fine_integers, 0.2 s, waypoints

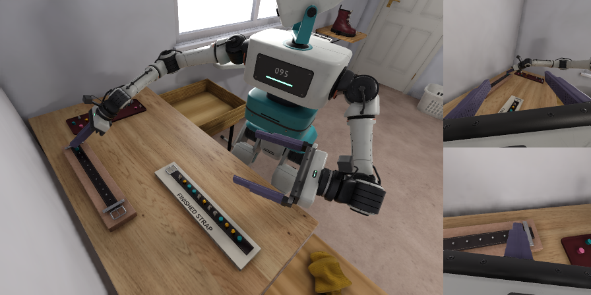R 656 -558 60, 69 -36 -63, -46 -89 0, 0. L 489 99 303, 16 -98 -7, -93 -17 33, 128. Base. Camera 862 252 692, -62 -39 -68, -60 80 8
65627,-55781,6010,25893,-6408,12335,0,48911,9853,30288,15043,-8980,10522,12800,0,0,0

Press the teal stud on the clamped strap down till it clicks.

65374,-55811,4017,25832,-6488,12327,0,48854,9898,30309,15045,-8982,10531,12800,0,0,5
